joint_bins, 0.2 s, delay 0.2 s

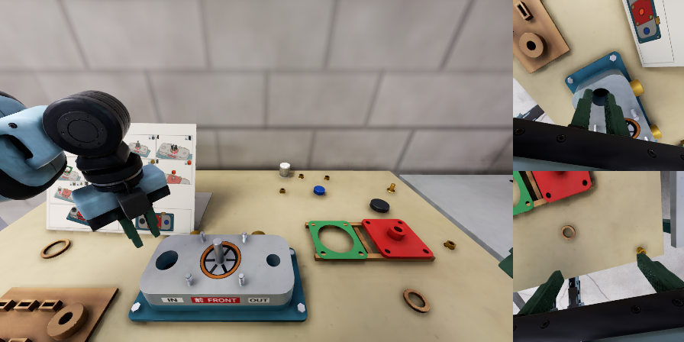R joints 154 79 -89 122 -68 113 -130, 370 -390 183, 0 -1 -100, -5 -100 1, 110. L joints 137 46 -84 112 104 -100 -64, 466 205 134, 0 0 -100, 75 -66 0, 20. Torso joints 304. Base. Camera 236 0 408, 86 0 -51, 0 -100 0

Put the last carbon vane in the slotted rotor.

128 128 128 128 128 128 128 255 127 157 127 137 125 125 131 46 129 128 128 128
